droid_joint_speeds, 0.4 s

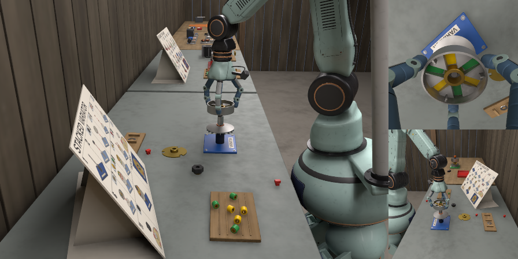R joints 27 -5 129 7 47 -51, 272 -142 143, -1 0 -100, 94 34 -1, 86, tips 0 -49 147, 44 26 147, -45 26 147. Torso joints 192. Base. Camera 306 1012 512, 5 -93 -37, -100 -5 0

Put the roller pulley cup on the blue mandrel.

[-0.01, 0.07, 0.05, 0.01, -0.12, -0.01, 0.50, 0.000, 0.000, 0.000, 0.000, 0.000, 0.000, 0.000, 0.000, 0.000, 0.000, 0.000, 0.000, 0.000]
